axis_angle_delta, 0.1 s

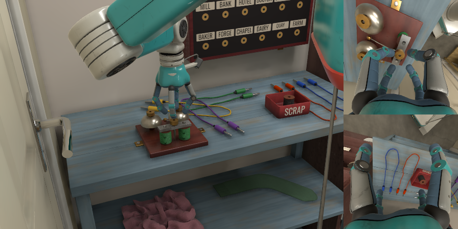R 483 14 981, 0 0 -100, 0 100 0, 126, tips 0 -73 123, 72 0 123, 0 72 123, -72 0 123. L 251 501 908, -1 -1 -100, 11 -99 1, 37, tips 0 26 123, 25 0 123, 0 -25 123, -25 0 123. Base. Camera -566 302 1324, 86 22 -45, 22 -97 -5

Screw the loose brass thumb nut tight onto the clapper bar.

right position: 0.0 0.0 0.0
left position: 0.3 -2.0 3.2; rotation: -0.46 0.88 0.10 0.1; gripper: 8.0; thumb: 0.0 2.5 0.0; index: 2.6 0.0 0.0; middle: 0.0 -2.6 0.0; ring: -2.6 0.0 0.0
base: 0.0 0.0 0.0
